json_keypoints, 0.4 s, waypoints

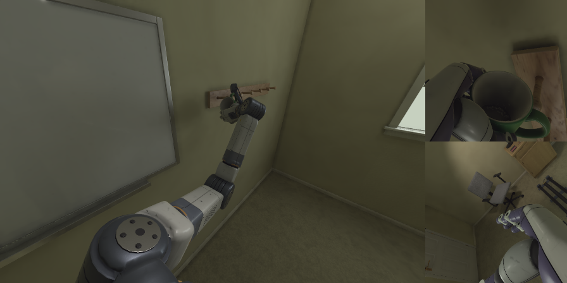R 345 -489 688, 95 -26 -17, -29 -92 -25, 96, tips 15 -12 123, 21 106 124, 4 106 125, -13 107 122, -28 104 102. L 620 597 429, 74 67 4, 52 -62 59, 69, tips 16 -6 124, 21 -89 126, 4 -91 125, -13 -88 122, -28 -86 109. Base. Head 53 27. Camera 106 74 602, 54 71 -45, 80 -61 0
{"right": {"points": [230.5, -458.1, 708.1, 361.8, -435.6, 702.8, 327.7, -542.6, 673.7], "thumb": [14.9, -12.0, 123.1], "index": [21.1, 105.7, 124.2], "middle": [3.9, 106.3, 125.3], "ring": [-12.6, 106.7, 121.6], "little": [-28.1, 104.4, 102.2]}, "left": {"points": [530.9, 517.1, 424.5, 643.4, 569.5, 455.7, 597.3, 624.4, 403.0], "thumb": [16.0, -6.0, 124.4], "index": [21.0, -89.1, 125.5], "middle": [4.4, -90.9, 125.4], "ring": [-12.8, -88.5, 121.9], "little": [-27.9, -86.2, 109.1]}, "base": [0.0, 0.0, 0.000], "head": [0.921, 0.469]}

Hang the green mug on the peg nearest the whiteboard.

{"right": {"points": [229.9, -459.0, 707.7, 361.2, -436.5, 702.5, 327.1, -543.5, 673.3]}, "left": {"points": [526.9, 541.8, 421.5, 635.5, 598.8, 448.5, 597.2, 644.5, 404.6], "thumb": [18.8, -48.5, 115.3], "index": [20.1, -65.3, 123.7], "middle": [5.5, -76.8, 124.6], "ring": [-11.9, -83.1, 121.9]}, "base": [0.0, -0.2, 0.000], "head": [0.919, 0.468]}
